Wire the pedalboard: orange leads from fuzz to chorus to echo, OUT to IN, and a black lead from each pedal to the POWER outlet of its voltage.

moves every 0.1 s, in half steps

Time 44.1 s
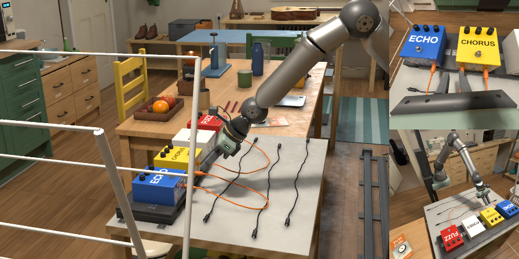C521 R498659575435576507510500599023e603552566

R503494431501446503512
R501500430499444502500
R504500429498442503500
R503498431498442503500
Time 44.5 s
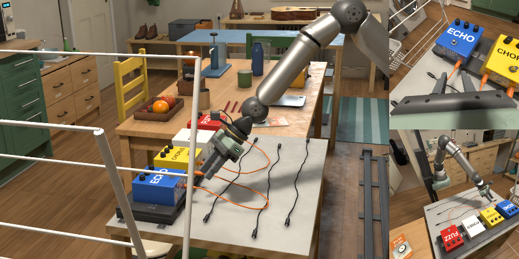C521 R500658558437574477464499593035e602553588

R503500431496444502500
R506502430496444502500
R506502433496444502500e474562569
R506506440496446502500
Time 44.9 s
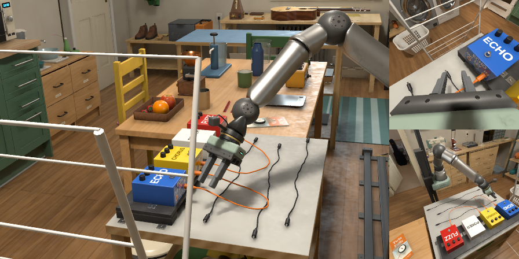C521 R501658545449573454433499574035e597564606

R507512450497448501500
R506520468497456501500
R506524483497462501500
R506522494497472501500
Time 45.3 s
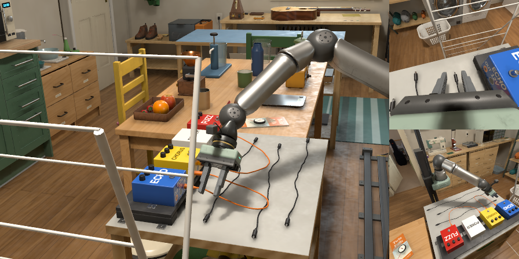C521 R502662537469572438410500544035e591579614

R503516499497482501500
R501508498
R500502500500498500500
hold
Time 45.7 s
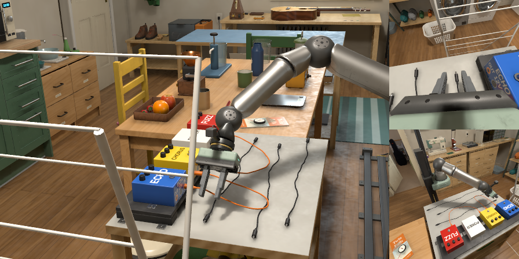C521 R503664537473571435408500539035e590584616

R500502500
hold
hold
hold
R499520494
